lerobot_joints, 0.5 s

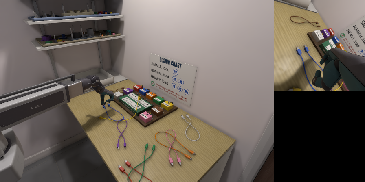R joints -12 84 73 -9 -57 3, 667 119 82, -13 -16 -98, 98 16 -15, 7, tips 17 29 104, 18 66 105, 6 36 87, -9 31 79, -18 32 70. Torso joints 702. Base. Camera 200 -681 693, 60 63 -49, 72 -70 -3
{"j1.pos": -12.4, "j2.pos": 84.3, "j3.pos": 73.1, "j4.pos": -9.3, "j5.pos": -56.6, "j6.pos": 3.4, "grip.pos": 8, "thumb_x.pos": 17.1, "thumb_y.pos": 28.8, "thumb_z.pos": 103.6, "index_x.pos": 17.7, "index_y.pos": 66.5, "index_z.pos": 105.2, "middle_x.pos": 6.3, "middle_y.pos": 36.0, "middle_z.pos": 86.5, "ring_x.pos": -8.6, "ring_y.pos": 31.2, "ring_z.pos": 78.5, "little_x.pos": -17.8, "little_y.pos": 32.0, "little_z.pos": 70.0, "t1.pos": 701.8, "forward.pos": 0.0, "left.pos": 0.0, "turn_left.pos": 0.0}

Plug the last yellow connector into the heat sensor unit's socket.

{"j1.pos": -1.9, "j2.pos": 81.5, "j3.pos": 47.8, "j4.pos": 22.1, "j5.pos": -56.1, "j6.pos": -20.5, "grip.pos": 8, "thumb_x.pos": 17.0, "thumb_y.pos": 29.0, "thumb_z.pos": 104.1, "index_x.pos": 17.2, "index_y.pos": 67.2, "index_z.pos": 105.4, "middle_x.pos": 6.2, "middle_y.pos": 36.2, "middle_z.pos": 86.7, "ring_x.pos": -8.7, "ring_y.pos": 31.0, "ring_z.pos": 78.3, "little_x.pos": -17.9, "little_y.pos": 32.7, "little_z.pos": 69.9, "t1.pos": 701.8, "forward.pos": 0.0, "left.pos": 0.0, "turn_left.pos": 0.0}
